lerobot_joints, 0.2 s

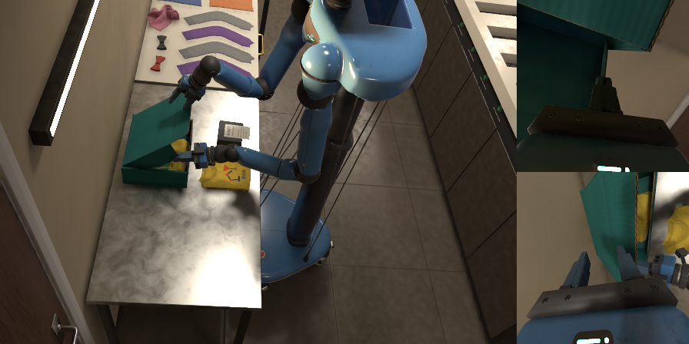R joints -31 15 119 -16 -108 -67, 520 -19 338, 49 0 -87, -87 0 -49, 50. L joints -28 -15 92 -91 -31 104, 515 116 171, 98 7 -18, -9 99 -11, 2. Torso joints 813. Base. Camera 388 1305 1653, -11 -61 -79, -99 0 13
{"right_j1.pos": -30.9, "right_j2.pos": 15.3, "right_j3.pos": 119.1, "right_j4.pos": -15.6, "right_j5.pos": -107.9, "right_j6.pos": -67.3, "right_grip.pos": 53, "left_j1.pos": -28.0, "left_j2.pos": -14.8, "left_j3.pos": 92.1, "left_j4.pos": -91.5, "left_j5.pos": -31.4, "left_j6.pos": 104.2, "left_grip.pos": 2, "t1.pos": 812.7, "forward.pos": 0.0, "left.pos": 0.0, "turn_left.pos": 0.0}

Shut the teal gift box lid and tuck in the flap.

{"right_j1.pos": -31.2, "right_j2.pos": 14.4, "right_j3.pos": 119.0, "right_j4.pos": -15.4, "right_j5.pos": -107.9, "right_j6.pos": -66.8, "right_grip.pos": 53, "left_j1.pos": -27.9, "left_j2.pos": -14.8, "left_j3.pos": 92.0, "left_j4.pos": -91.5, "left_j5.pos": -31.3, "left_j6.pos": 104.5, "left_grip.pos": 0, "t1.pos": 812.7, "forward.pos": 0.0, "left.pos": 0.1, "turn_left.pos": 0.0}
